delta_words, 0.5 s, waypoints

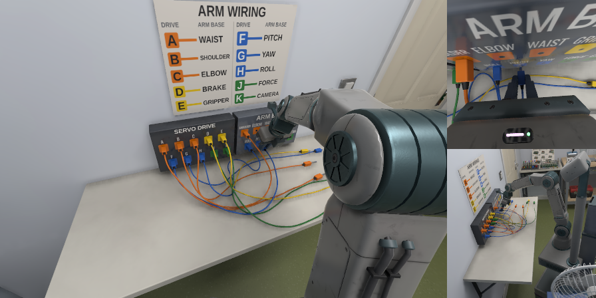R 161 398 574, -17 87 46, 94 0 34, 15. Base. Head 6 36. Camera 464, 0 58 81, 100 0 0

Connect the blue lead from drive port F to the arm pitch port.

R left 8 away 20 tipaway 1 close 15 B500500500
